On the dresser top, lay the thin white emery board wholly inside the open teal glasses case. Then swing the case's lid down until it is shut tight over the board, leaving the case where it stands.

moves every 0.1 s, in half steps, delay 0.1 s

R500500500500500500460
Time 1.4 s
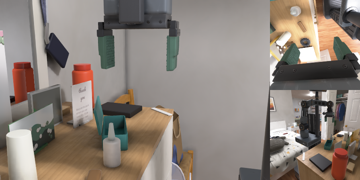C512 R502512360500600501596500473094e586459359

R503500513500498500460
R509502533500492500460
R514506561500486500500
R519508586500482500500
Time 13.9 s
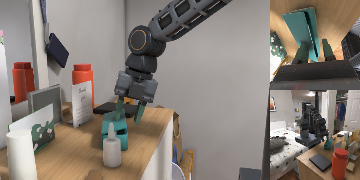C512 R495553416474597497596526509040e570466378

R503514500
hold
hold
R502484501
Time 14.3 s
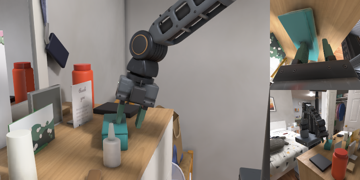C512 R495555416474596498596526509040e570466378

R503460500501500498540
R505432497500500500540
R512414489500500500540
R524410481500500500540
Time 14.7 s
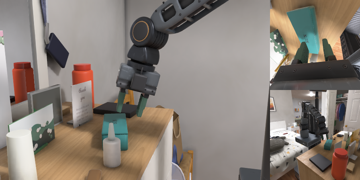C512 R496545416474597498596526509045e573464376

R535418474500500500540
R533438476498500499535
R523458482
R510480491
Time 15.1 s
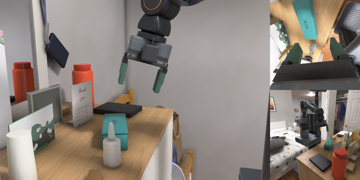C512 R502530411474597498596526508081e583460370

R504492498500500500500
hold
hold
hold
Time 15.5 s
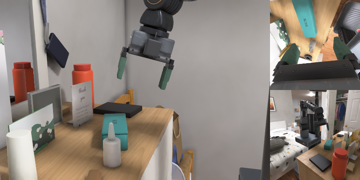C512 R503528410474597498596526508093e585459368

hold
hold
hold
hold
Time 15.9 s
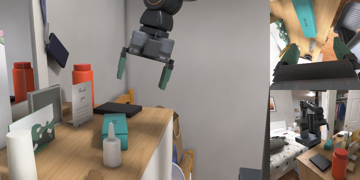C512 R503528410474597498596526508093e585459368

hold
hold
hold
hold
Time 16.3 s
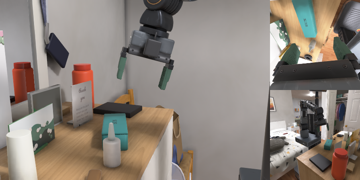C512 R503528410474597498596526508093e585459368

done
